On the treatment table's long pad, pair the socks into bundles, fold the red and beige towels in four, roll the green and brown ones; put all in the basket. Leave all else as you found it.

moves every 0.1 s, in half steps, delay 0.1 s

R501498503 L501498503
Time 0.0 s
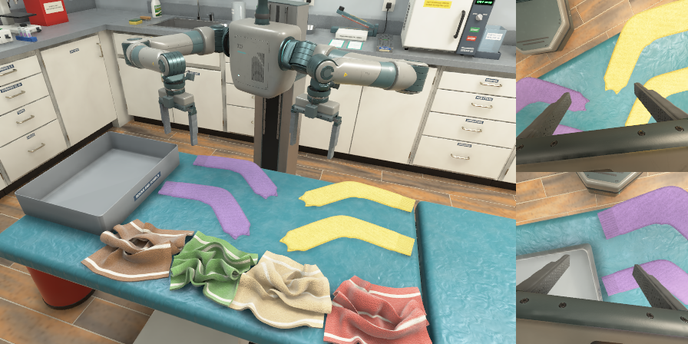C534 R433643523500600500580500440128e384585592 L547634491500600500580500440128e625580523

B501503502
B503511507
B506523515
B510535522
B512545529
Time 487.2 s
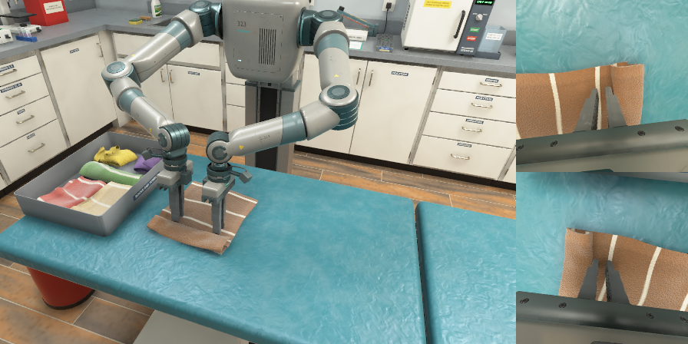C534 R441675451497599490532510594015e392589523 L474675438497599490468490406015e555584466

hold
R501504503
hold
hold
R501502503500500500525 L501502503498500499531
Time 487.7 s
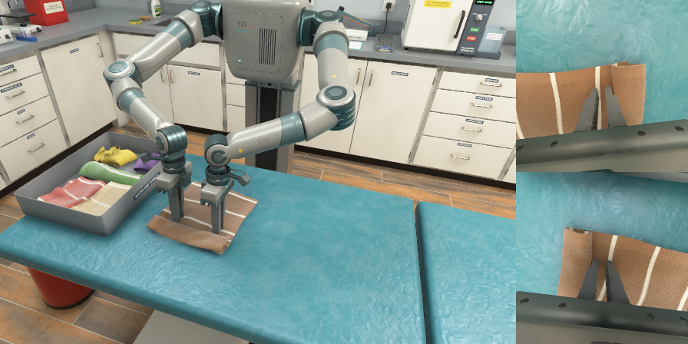C534 R441675451497600492532508595015e392588523 L474675438497600492468492406015e555584466

hold
L502502501
hold
hold
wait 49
R500490504499500502495 L502490504497500501495e499492497
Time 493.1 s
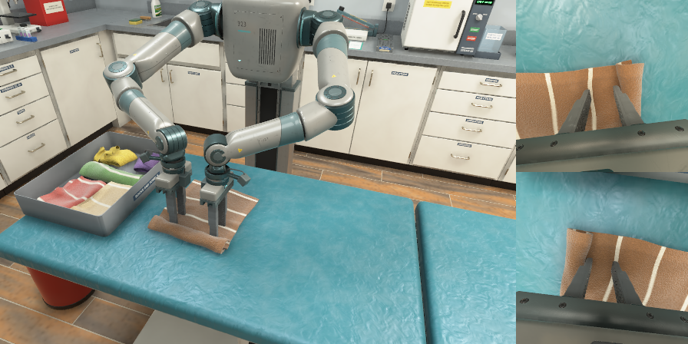C534 R441675451498600492532508595039e392588522 L474675438497600492468492406046e554584466

R500476504 L502476504500500500500e500484496
R498456496503502499500 L499458494503500499495e494472494
R495444485507504497500 L496444481509502497500e477470495
R490448467515506495500 L491448463513504494500
R484462454520506494500 L485460450518506495500
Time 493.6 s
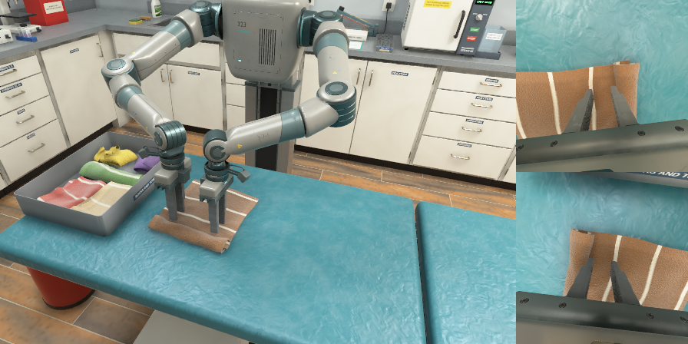C534 R440669450498600494533506594034e393584521 L473669437498600495468494406036e553579465

R482476443523506494500 L480476439519508493500
R481486438523506494500 L479488434520508494500
R484498444522506493500 L479498444518506495500
R488508456519506493500 L485508457515506495500
R492510476514504497500 L492510476509504497500
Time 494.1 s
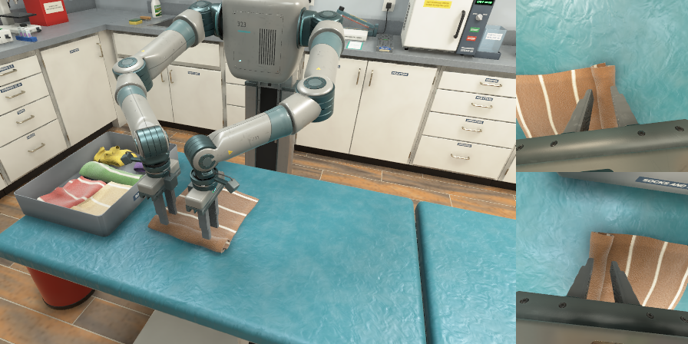C534 R437665438503599511536489592034e411582511 L469665424502600508463509407036e533579469

hold
R498502499502502501500
L502498501
hold
hold
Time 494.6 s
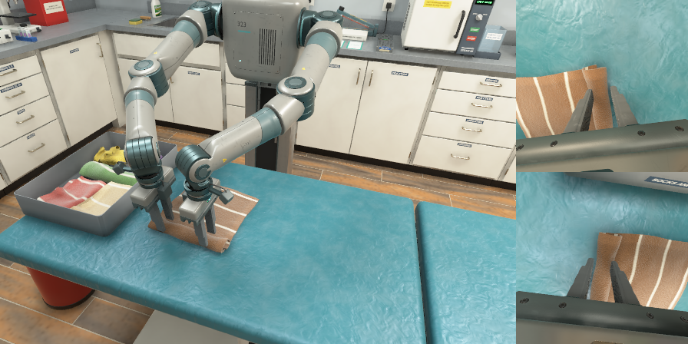C534 R436667436505599515538484591034e418582509 L468666422504599512462512408036e527580471

hold
hold
R501496506
R500496507
L502496504
hold
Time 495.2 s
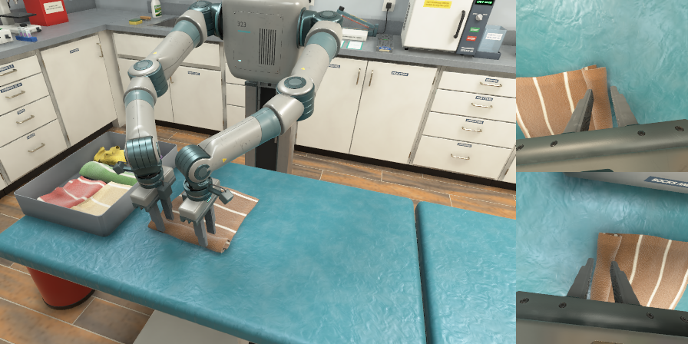C534 R436667436505599515538485591034e417582509 L468667422504599511462512408036e527580471

hold
hold
R502508504 L502508504
R501520503 L502520504
R501530503 L502530504
R499532502 L501532503
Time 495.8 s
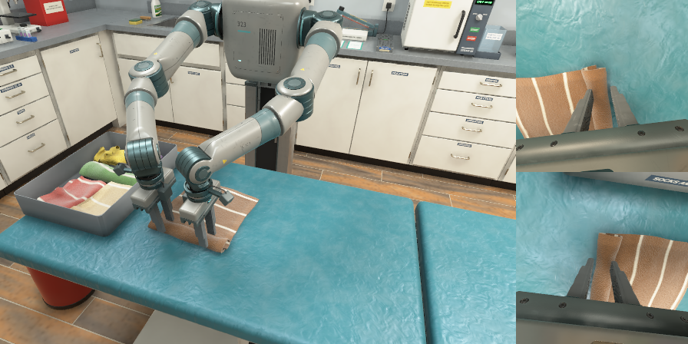C534 R436669436505599515538484591034e419584509 L469669422504599511462512408036e526581471

R502534501 L501534503502500501500
R502532501 L501532503
R501524503 L502522504
hold
hold
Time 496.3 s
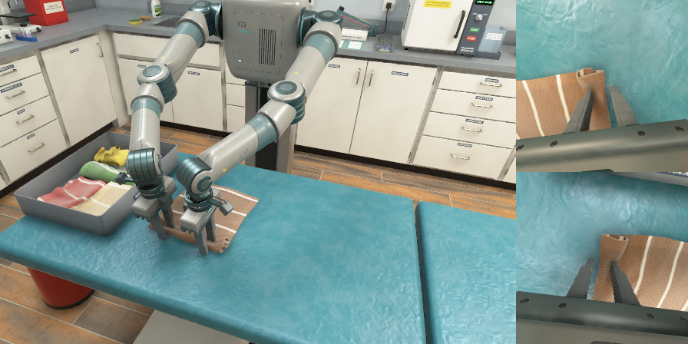C534 R436675435505599515538484591035e424586508 L468674422504599513462513408036e522584474

L502504504
hold
hold
hold
R500502504500500500495 L502502504498500499495
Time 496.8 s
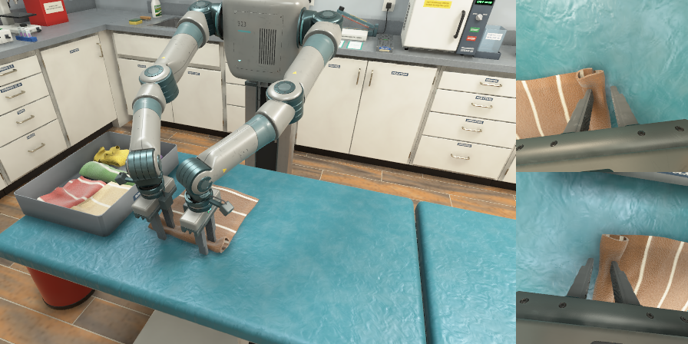C534 R436675435505599515538484591035e425586508 L468674422504599513462513408036e521585474

hold
hold
R500504504497500501495 L502502504500500500495
hold
R500504504497500501495 L502504504500500500495
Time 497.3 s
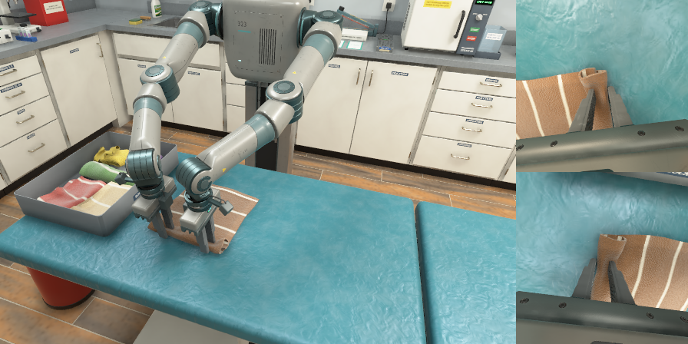C534 R436675436505599515538484591025e425586508 L468674422504599513462513408026e520585475

hold
R499504502499500502495 L503504502498500499495
hold
R498504503499500502495 L503504502498500499495
R500504504
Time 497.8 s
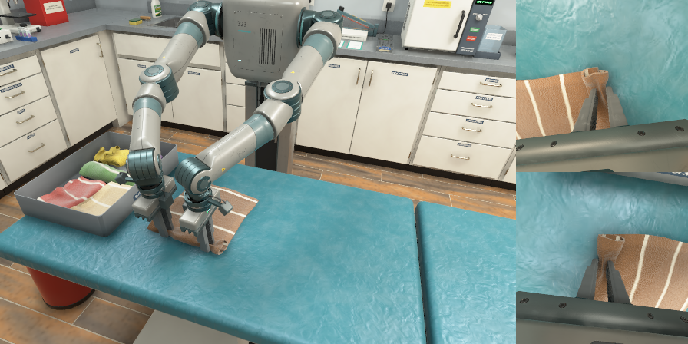C534 R436674435505599515538484591015e426586508 L468674422504599512462513408014e519585475

R500506504500500500495 L504504505500500500496
hold
R498506506500500500497 L504504505500500500497
hold
L503504507500500500497
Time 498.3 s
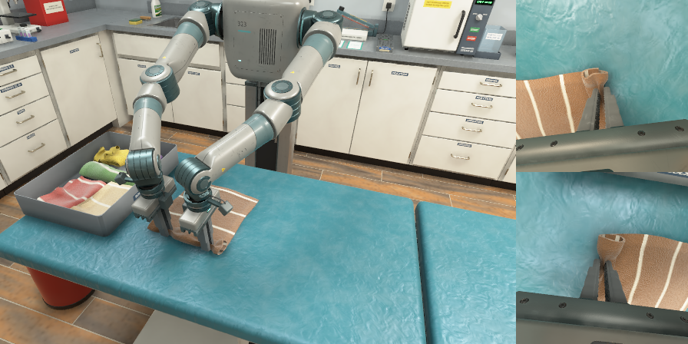C534 R436674435505599515538484591011e426586508 L468674421504599512462513408010e519584475

R500506507
R500506507499500502497 L505504508500500500497
hold
hold
R500506507500500500500
